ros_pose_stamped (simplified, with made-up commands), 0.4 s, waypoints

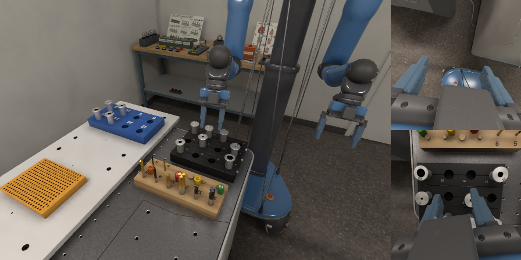R 510 -154 1034, 37 8 -92, 20 -98 0, 50. L 377 240 1013, 37 0 -93, 1 -100 0, 94. Base. Camera 1068 40 1449, -73 -33 -60, -42 91 1
right_pose: {position: {x: 0.5102, y: -0.1540, z: 1.0343}, orientation: {x: -0.976, y: -0.100, z: -0.194, w: 0.019}}
right_gripper: {position: 0.0502}
left_pose: {position: {x: 0.3767, y: 0.2400, z: 1.0126}, orientation: {x: -0.982, y: -0.003, z: -0.191, w: 0.000}}
left_gripper: {position: 0.0940}
base: {forward: 0.0000, left: 0.0000, turn_left: 0.000}

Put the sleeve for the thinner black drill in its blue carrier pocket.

right_pose: {position: {x: 0.4991, y: -0.0717, z: 1.0066}, orientation: {x: -0.966, y: -0.164, z: -0.195, w: 0.033}}
base: {forward: -0.0001, left: -0.0001, turn_left: 0.000}
